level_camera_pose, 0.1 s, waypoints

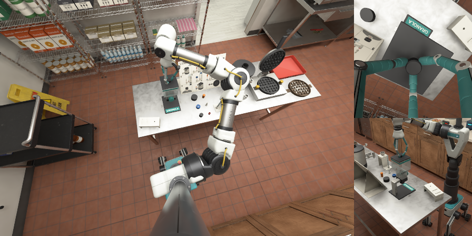R -57 658 529, -3 100 -1, -97 -3 -24, 21, tips 0 -17 198, 16 9 199, -14 9 199. Camera 1004, 0 93 36, 100 0 0
R486665382497600499403497476021t500500500i500500500m500500500

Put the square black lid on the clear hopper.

R486667382497600499403497475017t500524491i468481485m531482485
